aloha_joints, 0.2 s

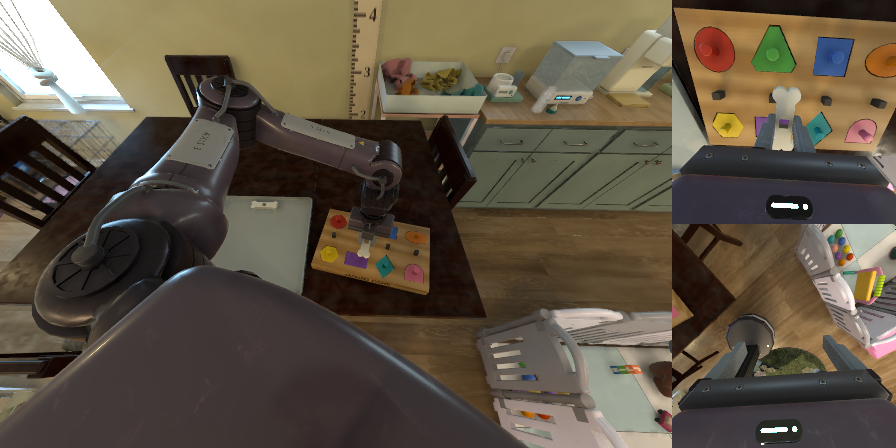R joints -15 131 8 107 -67 34 123, 431 -409 301, 0 0 -100, 0 -100 0, 110. L joints 90 39 -108 103 -72 -4 -8, 447 160 91, 0 0 -100, 32 -95 0, 24. Torso joints 884. Base. Head 35 55. Camera 116 40 669, 47 33 -82, 57 -82 0
[1.571, 0.684, -1.886, 1.806, -1.264, -0.075, -0.136, 0.21, -0.258, 2.283, 0.147, 1.875, -1.162, 0.593, 2.152, 1.00, 0.884, 0.000, 0.000, 0.000, 0.605, 0.960]

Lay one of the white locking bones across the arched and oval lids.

[1.555, 0.511, -1.856, 1.643, -1.278, -0.037, -0.110, 0.17, -0.258, 2.283, 0.146, 1.875, -1.161, 0.593, 2.152, 1.00, 0.884, 0.000, 0.000, 0.000, 0.603, 0.960]
